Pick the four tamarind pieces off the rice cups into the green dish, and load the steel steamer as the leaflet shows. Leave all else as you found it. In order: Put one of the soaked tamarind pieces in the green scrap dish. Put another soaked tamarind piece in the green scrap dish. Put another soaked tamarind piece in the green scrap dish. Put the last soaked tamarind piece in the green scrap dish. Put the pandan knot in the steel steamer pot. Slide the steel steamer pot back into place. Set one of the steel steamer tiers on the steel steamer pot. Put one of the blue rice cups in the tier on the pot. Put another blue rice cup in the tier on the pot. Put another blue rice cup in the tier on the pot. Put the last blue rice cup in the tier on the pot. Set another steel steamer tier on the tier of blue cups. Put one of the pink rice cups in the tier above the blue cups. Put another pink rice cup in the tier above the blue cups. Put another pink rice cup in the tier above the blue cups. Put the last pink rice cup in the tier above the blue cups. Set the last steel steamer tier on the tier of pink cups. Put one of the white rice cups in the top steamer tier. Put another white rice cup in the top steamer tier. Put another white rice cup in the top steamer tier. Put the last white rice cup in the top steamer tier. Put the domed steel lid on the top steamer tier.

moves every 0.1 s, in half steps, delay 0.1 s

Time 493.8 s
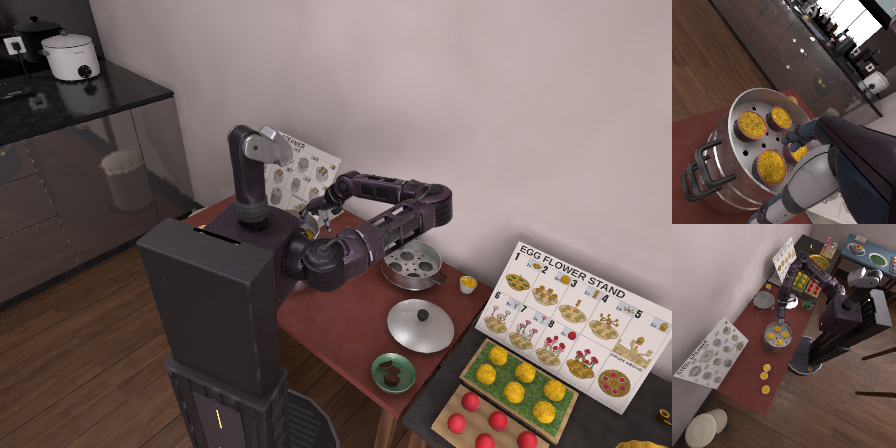C538 R497700507500600501409500541078t513494605i520584606m505584606r492534552l481534548e566643458

R600510517501534499500l501500501e530504439
R600512517501536499500r500500502e526508443
R600516517500536500500e522512448
R600520517500534500500l500499501
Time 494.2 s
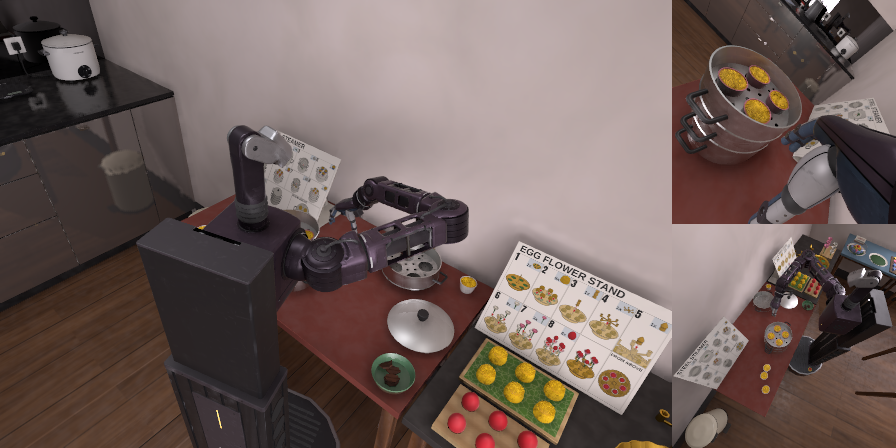C538 R519702511500600500422500563078t513494605i520584605m505584606r492534554l482534549e573645445

R600526517500534497500
R596526515500534497500
R595528517501534499500
R595532517501534499500
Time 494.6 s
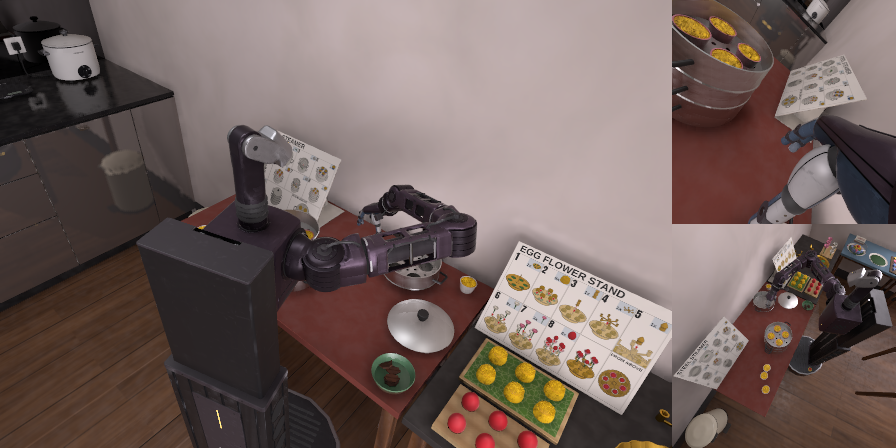C538 R540708515500600500440500580078t513494605i520584605m505584606r492534555l482533550e576648437

R596538515501536499500e504514490
R590540516500534500500e501510496
R590544516501534499500
R586550515500534497500
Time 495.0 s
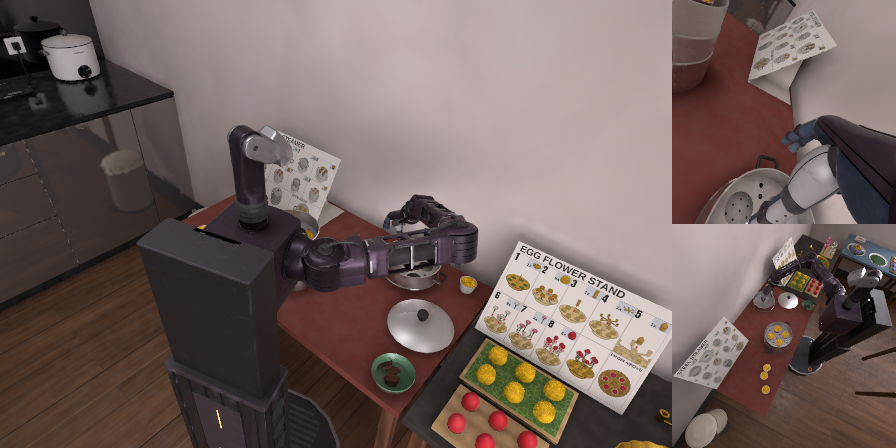C538 R561716518500600500462500593078t513494605i520584605m505584606r492534555l482533550e577652435

R579556514501534499500
R566558513501530499500
R546556509501526499500
R527548505501520499500
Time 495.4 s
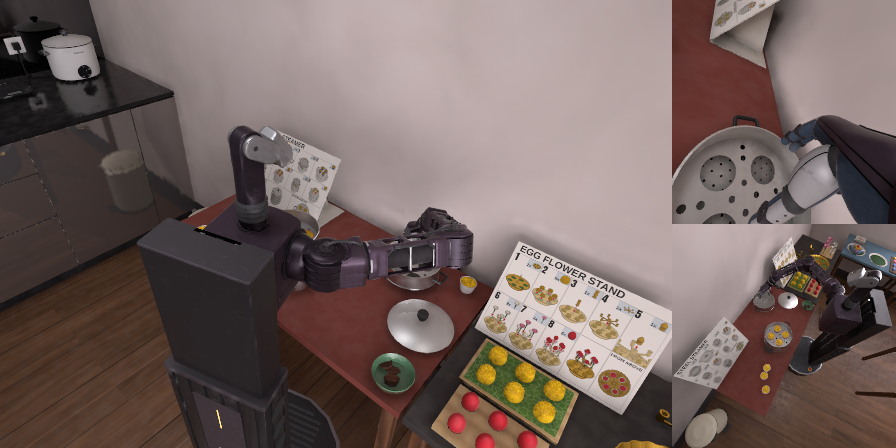C538 R575727521500600500482500598078t513494605i520584605m505584606r492534555l482533550e577657437

R510530504501512499500
hold
hold
hold
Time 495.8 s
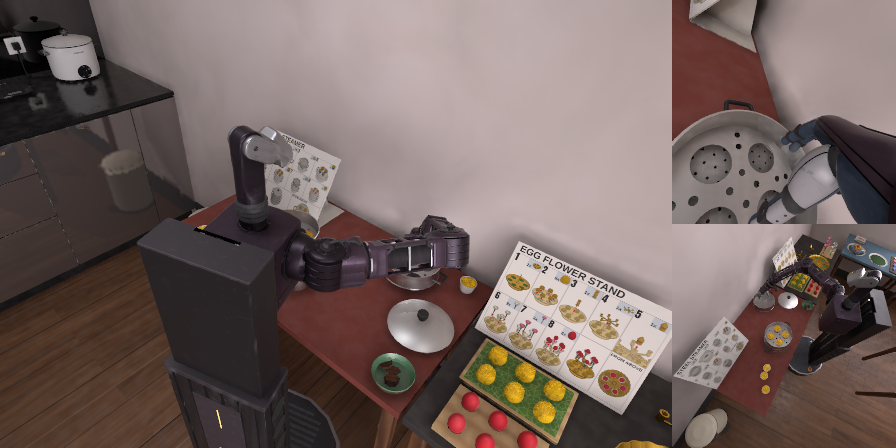C538 R579734522500600501492499600078t513494605i520584605m505584606r492534555l482533550e576661439

hold
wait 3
R497522500t500503501i500499501m500499500
R497548500t500509502i500496501m500496500r500500499l501500498
R499564499t500502501i500499501m500499500r500499500l501500500
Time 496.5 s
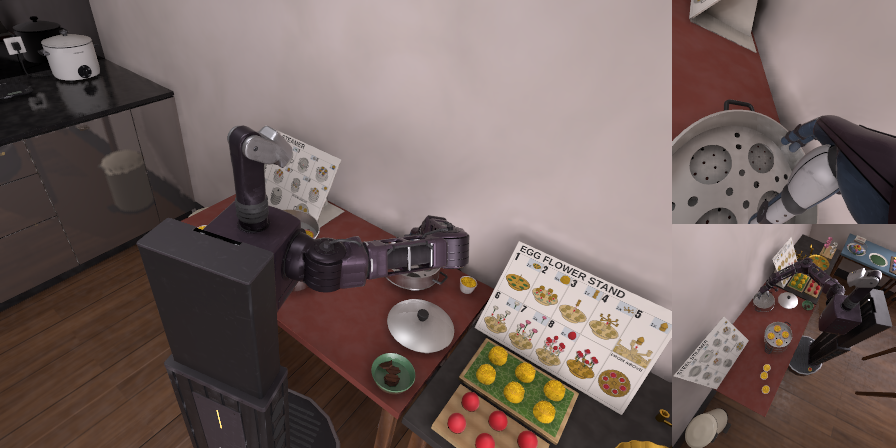C538 R579735522501600501492499600078t513494605i520585606m505584606r492534555l482533550e576662440

R499568499t500506501i500497500m500497500r500500499l500500499e487536518
R499562499t500495499i500502499m500502500r500500501l500500501e487538518
R499550499
R499538499
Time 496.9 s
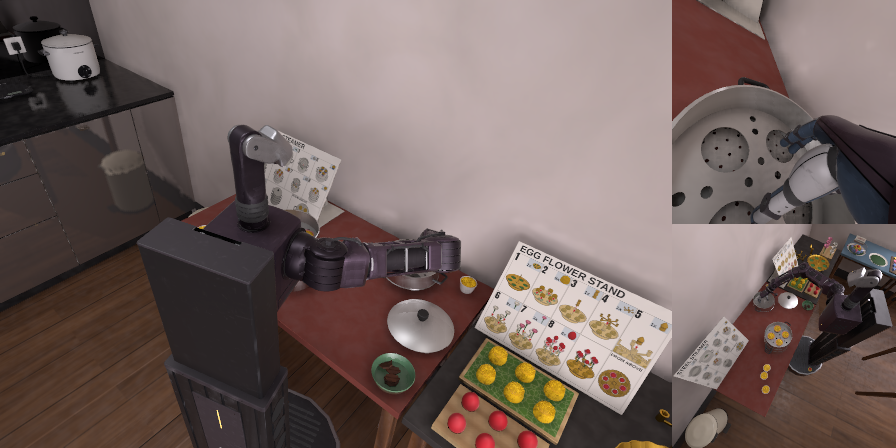C538 R579747522500600501492499600069t513500606i520581606m505582606r492534554l482533549e573669443

R499524499
R497510500500502500500
hold
hold
